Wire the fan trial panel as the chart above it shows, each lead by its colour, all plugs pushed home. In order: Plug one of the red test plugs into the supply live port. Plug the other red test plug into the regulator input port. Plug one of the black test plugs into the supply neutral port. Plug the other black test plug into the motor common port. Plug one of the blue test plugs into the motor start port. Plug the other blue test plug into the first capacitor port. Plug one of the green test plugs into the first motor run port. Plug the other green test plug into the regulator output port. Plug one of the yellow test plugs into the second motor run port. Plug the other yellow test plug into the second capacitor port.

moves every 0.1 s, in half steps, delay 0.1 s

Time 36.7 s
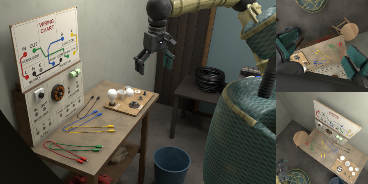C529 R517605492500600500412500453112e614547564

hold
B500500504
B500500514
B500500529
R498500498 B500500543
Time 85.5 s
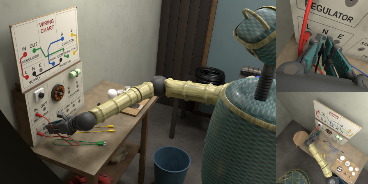C529 R399705529419546537541500591011e534673590

R487500504
R489498504
R487500504
R489500506500500502500
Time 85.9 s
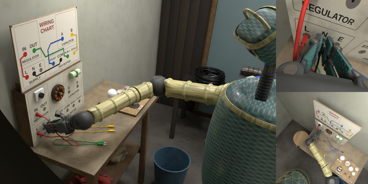C529 R397705531420547537541500591011e534673589

R487500504
hold
R489500502
R496500499
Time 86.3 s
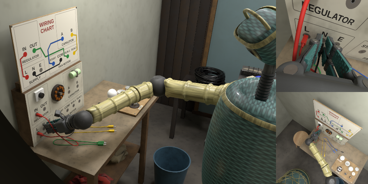C529 R397705531420548537542500591011e533672588

R503500496
R507498497
R507494497
R500494502
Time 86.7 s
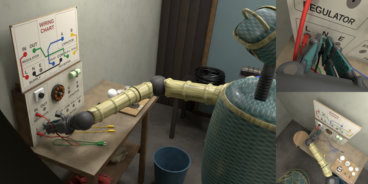C529 R398705530419546536541500591011e534673589

R491498504
R487500506
R487498504
R487498506
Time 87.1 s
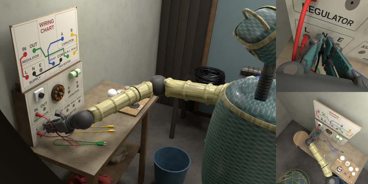C529 R397705530420547536541500591011e533672589

hold
hold
R496500501
R502500498
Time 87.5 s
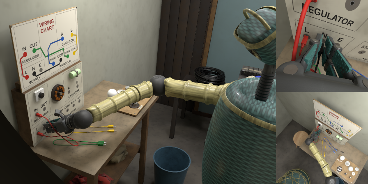C529 R397705530420548536542500591011e533672589

R507506497
R507510497
R500508500
R491502504
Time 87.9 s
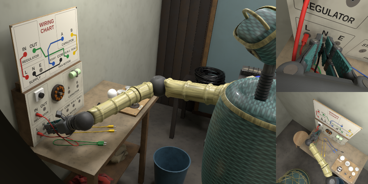C529 R398706530419546536541500591011e534673589

R487500506
R489498504
R493500503
hold
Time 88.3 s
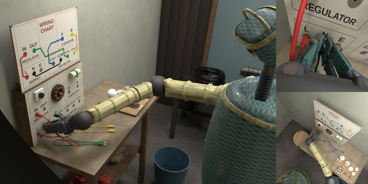C529 R396706531419547536541500591011e533673588

hold
R493498503
R493496503
R491494504
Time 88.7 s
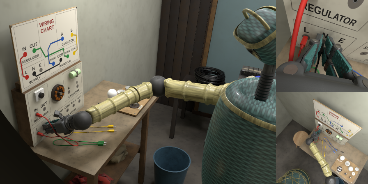C529 R395706531419547536541500591011e533673588

R491494504
R491494504
hold
hold
R496498501502500502500
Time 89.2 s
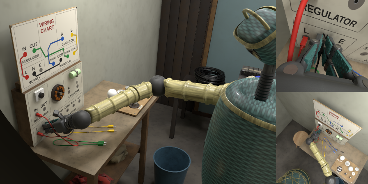C529 R395706531420548536541500591011e533672588

R498500500500500500510
R500500500500500500509
hold
hold
R500500498502500502500
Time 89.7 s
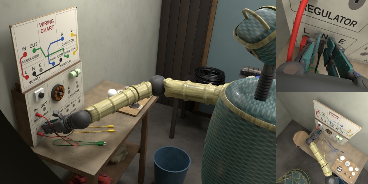C529 R395706531420548536542500591020e533672588

R505494497506500511500e505512503
R509490496510500520500
R509492498507500516500
hold
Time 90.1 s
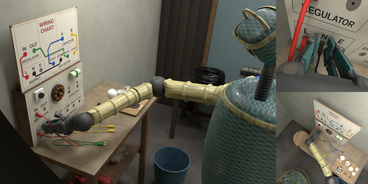C529 R396705531417540538542500591020e534674589

hold
R498502498500500500480
R500500500
hold
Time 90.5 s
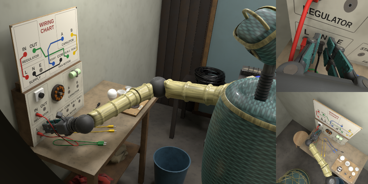C529 R396705531416538538541500591014e534674589

hold
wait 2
R496500501
R491500502
R484500507
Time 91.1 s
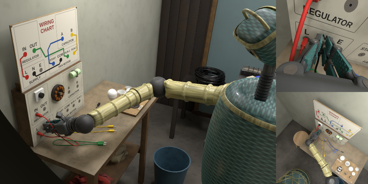C529 R396705531416538538541500591011e534674589

R477500512
R477502512
hold
R486500507
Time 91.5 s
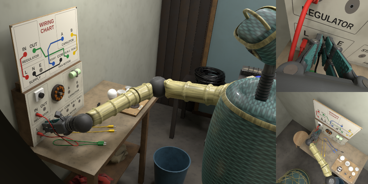C529 R395705531416539538541500591011e533674588

R489500502
R496500499
R504500499
R504500499
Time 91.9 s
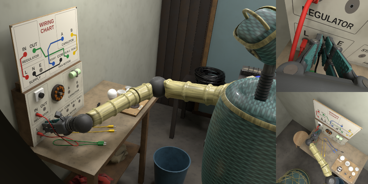C529 R395705531416538538542500591011e533674588

hold
R503500496500500500500
hold
R505500497500500500515
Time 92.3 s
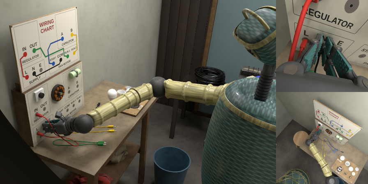C529 R395705531415537538541500591011e534674589

hold
R502498498
hold
R502498498
